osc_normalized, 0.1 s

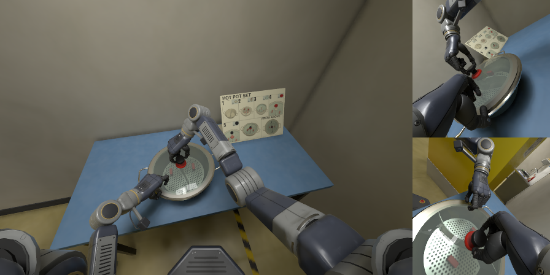R 494 120 935, 1 0 -100, -47 88 0, 25, tips 15 19 124, 15 75 126, 6 43 74, -10 40 66, -21 39 59. L 383 185 880, 32 -19 -93, -80 48 -37, 15, tips 18 -24 105, 18 -64 108, 6 -43 74, -10 -40 66, -22 -39 59. Base. Head 0 47. Camera 112 1 1490, 68 0 -73, 0 -100 0

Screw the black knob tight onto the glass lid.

[0.002, 0.003, 0.000, 0.008, -0.001, 0.082, 0.57, 0.000, 0.007, 0.000, -0.001, 0.025, -0.006, 0.000, 0.000, 0.000, 0.000, 0.000, 0.000, 0.000, 0.000, 0.000, 0.000, 0.002, 0.000, 0.000, 0.000, 0.000, 0.60, 0.000, 0.000, 0.000, 0.000, 0.000, 0.000, 0.000, 0.000, 0.000, 0.000, 0.000, 0.000, 0.000, 0.000, 0.000, 0.000, 0.000, 0.000, 0.000, 0.000]
